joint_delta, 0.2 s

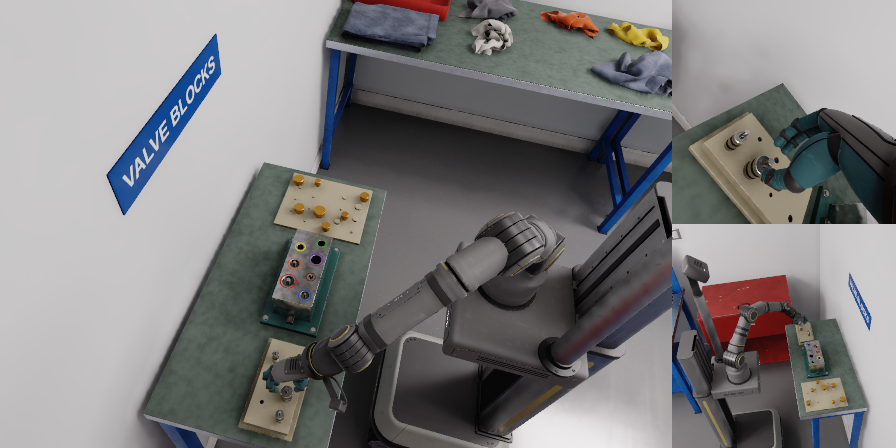R joints -58 42 -15 82 -27 31 60, 484 382 89, 0 0 -100, 99 15 0, 29, tips 13 19 105, 20 60 105, 5 60 106. Torso joints 581. Base. Camera 391 686 1018, 8 -62 -78, -97 -24 9

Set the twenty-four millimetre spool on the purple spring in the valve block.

R495518492505496480515501t500500500i500499500m500500500 B500500500
